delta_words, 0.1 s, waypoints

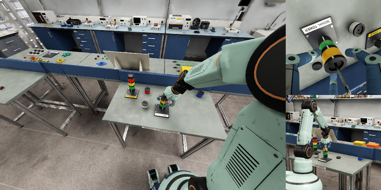R 150 512 426, -21 93 32, -48 -38 79, 61, tips 0 -39 146, 33 19 146, -33 19 146. Base. Camera 1501, 0 74 67, 100 0 0

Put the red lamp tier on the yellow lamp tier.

R up 100 open 4t500498501i502501501m498501501 B500500500
